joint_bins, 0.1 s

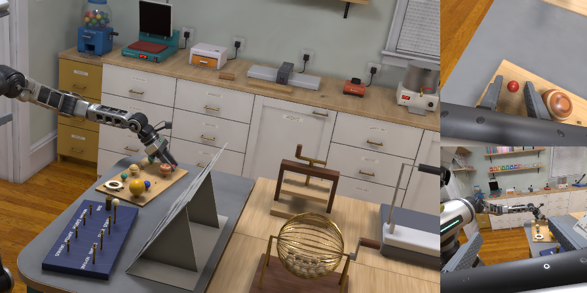R joints 49 28 -9 104 -53 87 -42, 372 -97 1257, -26 96 -7, 95 27 13, 110. L joints -5 61 12 82 -130 47 15, 470 623 911, 65 28 -70, 40 -92 0, 37. Torso joints 447. Camera 1536 -968 1826, -45 81 -39, 84 53 13

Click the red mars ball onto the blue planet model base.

128 128 128 128 128 128 128 255 128 128 128 128 128 128 128 23 128
